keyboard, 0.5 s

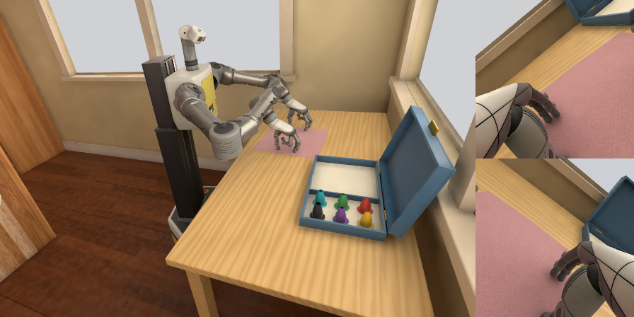R 166 585 1056, 1 100 0, 91 -1 -42, 58, tips 13 14 134, 25 89 135, 7 89 135, -11 44 71. L 262 585 1264, 1 100 -1, -91 1 42, 59, tips 12 -13 134, 26 -88 135, 6 -89 135, -11 -44 71. Base. Camera 601, -5 51 86, 100 9 0

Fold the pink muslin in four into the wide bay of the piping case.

R> d1 f2 x9 thumb 1 5 0 index 0 -5 0 middle 0 -5 0 L> f1 w1 x10 thumb 1 -5 0 index 1 5 0 middle 0 5 0
